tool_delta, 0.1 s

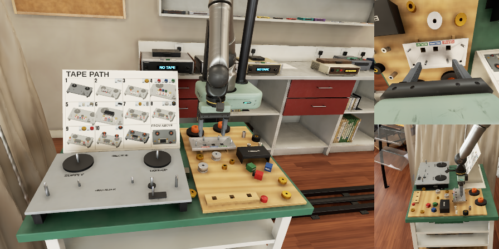R 120 448 823, 1 100 0, -99 1 -16, 79. Base. Camera 509, 2 45 89, 100 -5 0

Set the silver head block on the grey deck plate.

R500500514500500500500
